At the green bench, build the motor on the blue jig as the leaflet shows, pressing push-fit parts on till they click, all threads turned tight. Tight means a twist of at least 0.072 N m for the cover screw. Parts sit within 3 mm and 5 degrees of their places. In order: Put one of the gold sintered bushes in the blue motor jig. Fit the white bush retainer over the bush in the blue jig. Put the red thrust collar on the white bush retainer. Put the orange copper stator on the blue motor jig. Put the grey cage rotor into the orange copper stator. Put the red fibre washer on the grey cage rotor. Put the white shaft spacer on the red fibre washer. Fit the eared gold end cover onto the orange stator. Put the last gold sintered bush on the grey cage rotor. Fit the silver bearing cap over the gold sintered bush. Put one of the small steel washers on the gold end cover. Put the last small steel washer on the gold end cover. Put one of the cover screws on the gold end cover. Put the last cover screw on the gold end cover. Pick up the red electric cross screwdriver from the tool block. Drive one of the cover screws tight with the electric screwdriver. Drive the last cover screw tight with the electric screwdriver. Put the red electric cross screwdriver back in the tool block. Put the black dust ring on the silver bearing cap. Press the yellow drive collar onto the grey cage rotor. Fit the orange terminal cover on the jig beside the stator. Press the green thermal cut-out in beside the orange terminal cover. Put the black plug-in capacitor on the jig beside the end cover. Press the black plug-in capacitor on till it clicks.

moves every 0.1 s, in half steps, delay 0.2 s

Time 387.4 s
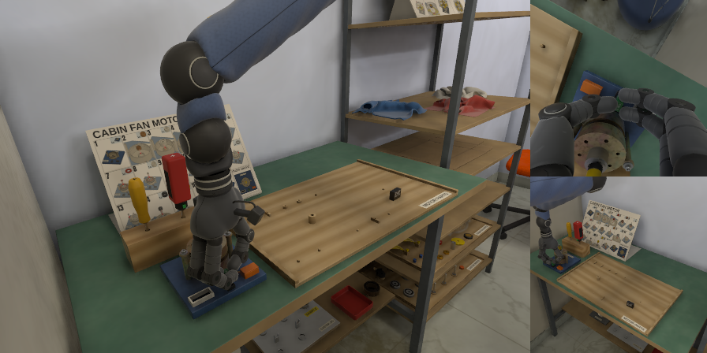C522 R477597371502600502448503415001t500487659i515509659m485512660e554456418

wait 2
R501500498502498501500
hold
R501500496
R499500496
R499500497
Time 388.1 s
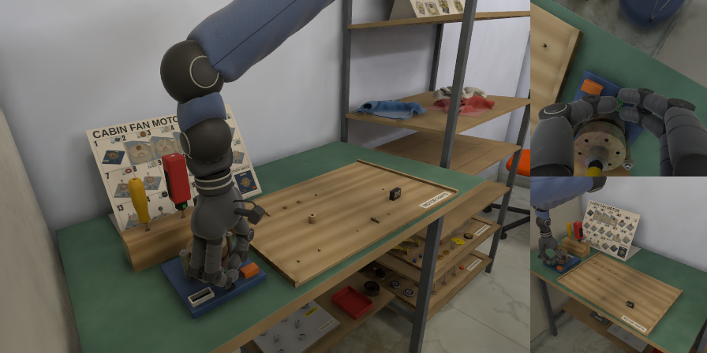C522 R477597371502600502449503414001t500487659i515509659m485512660e554456418

R499500497
R501500498
hold
hold
hold
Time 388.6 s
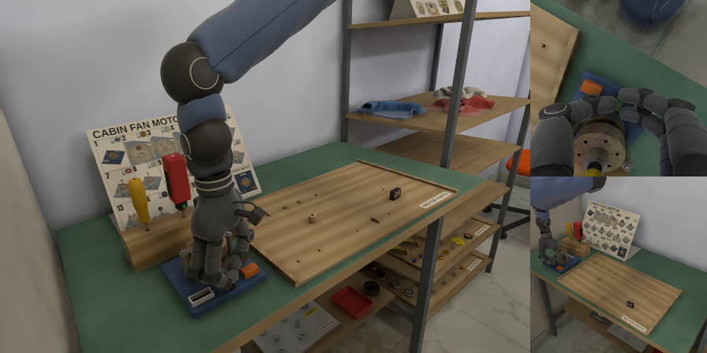C522 R477597371502600502449503414001t500487659i515509659m485512660e554456418

R499502497
R499504497
R499506497
R499506497
hold
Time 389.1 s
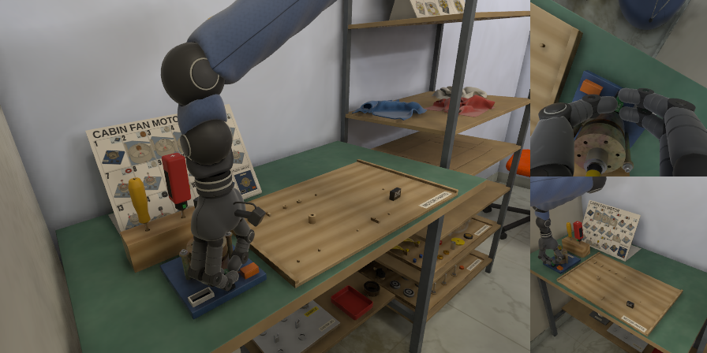C522 R477598371502600502449503414001t500487658i515509659m485512660e554457418

hold
R501500498
hold
Rm500497499
Rt500501500m500499500
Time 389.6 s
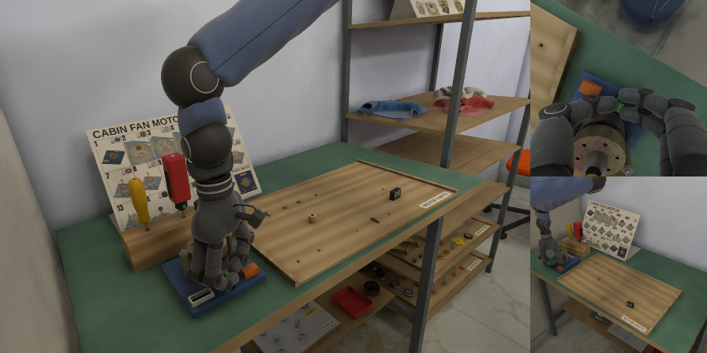C522 R477599371502600502449503414001t500487658i515509659m485512660e554457418

Rt500499500i500501500m500501500
Rt500497500i500503500m500502500
Rt500496500i500504500m500504500
Rt500496500i500504500m500504500
Ri500505500
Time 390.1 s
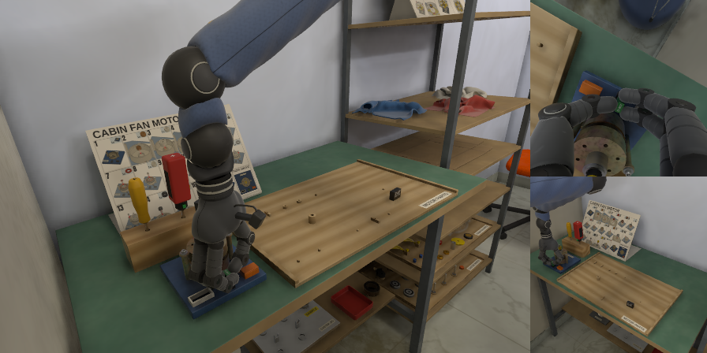C522 R477599371502600502449503414004t500485658i515510659m485514661e554457418

hold
Ri500503501
Rm500500499
hold
hold
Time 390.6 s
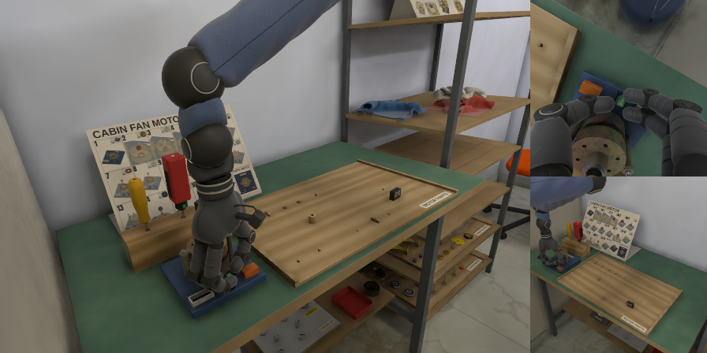C522 R477599371502600502449503414012t500482658i515516660m485517661e554457418

R499486497
R498476495498500499500
R489478490497500501500
R481490482497500503500
R481500482
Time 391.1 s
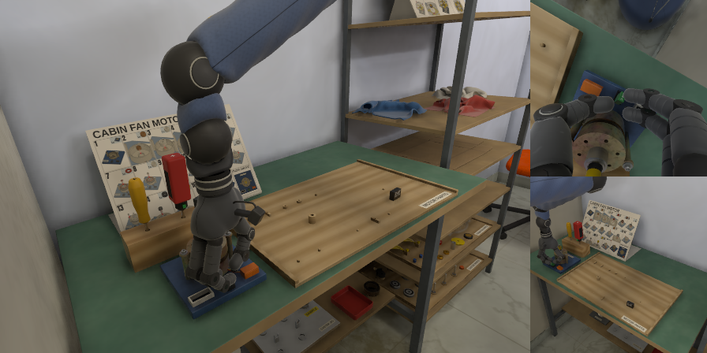C522 R477597371502600502449503414012t500482658i515516660m485517660e555456418

R487508489e491504495
R494508493
R497506497
R501506498
R501506498
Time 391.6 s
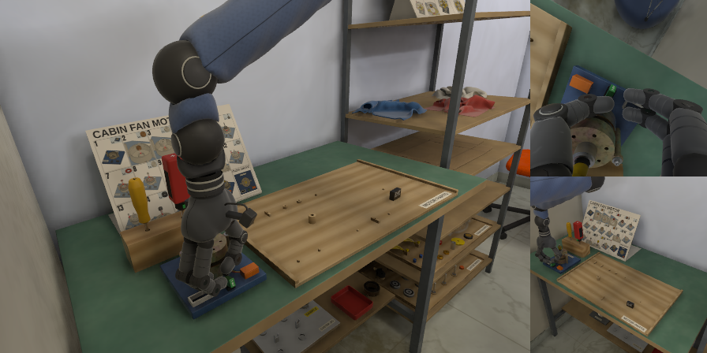C522 R473597368501600500449501414012t500482658i515516660m485517660e552457417

R501506498
R501506496
R501504496
R501506496
R499510496
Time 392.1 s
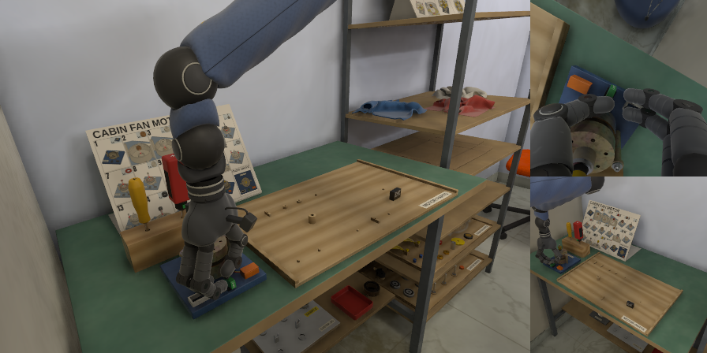C522 R474599368501600500449501414012t500482658i515516660m485517660e552458417

R499512496t500499502
R500512494t500499503
R500514494
Rt500498505
hold
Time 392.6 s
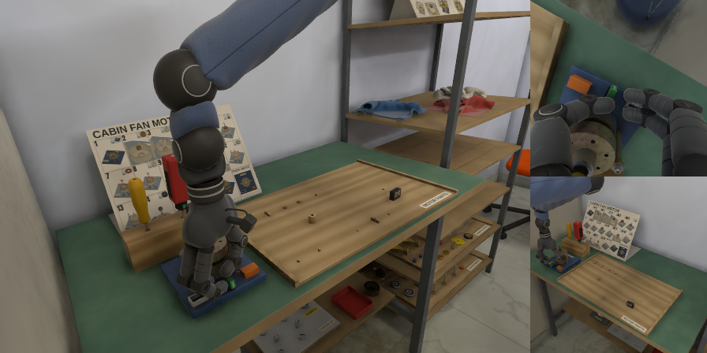C522 R473600369501600501449501414011t500483656i515516660m485517660e552458416

Rt500497506
Rt500497507
R501514492
R503516492t500496508
R503518492
